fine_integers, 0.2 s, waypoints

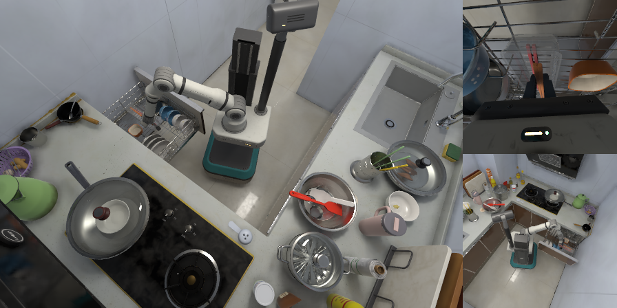R 99 -614 565, -33 -44 -84, 90 -41 -14, 13. Base. Camera 775 102 1857, -40 -6 -92, -22 98 3
9893,-61421,56523,23591,15888,-8057,1291,0,0,0

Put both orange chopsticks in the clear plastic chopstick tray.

10088,-61377,54923,23472,15983,-8047,1004,-7,0,0
